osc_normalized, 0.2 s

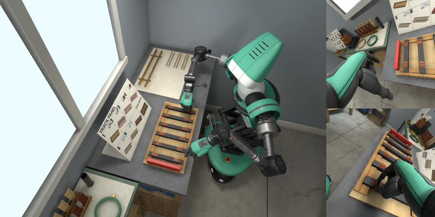R 447 -15 851, -11 10 -99, 42 91 4, 4, tips 17 33 124, 16 57 125, 7 46 63, -10 43 56, -22 41 51. L 516 381 1026, 1 -1 -100, -99 -17 -1, 66, tips 15 10 124, 15 -99 125, 6 -44 74, -10 -40 66, -21 -39 60. Base. Camera 743 841 2046, -8 -60 -80, -99 13 0

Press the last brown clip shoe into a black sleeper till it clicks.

[0.000, -0.002, 0.026, 0.000, 0.000, 0.000, 0.90, 0.003, -0.022, 0.006, -0.002, 0.029, 0.006, 0.000, 0.000, 0.000, 0.000, 0.000, 0.000, 0.000, 0.000, 0.000, 0.099, -0.179, -0.064, -0.029, -0.015, -0.010, -0.03, 0.000, -0.041, -0.004, 0.000, 0.038, -0.001, 0.000, 0.000, 0.000, 0.000, 0.000, 0.000, 0.000, 0.000, 0.000, 0.000, 0.000, 0.000]
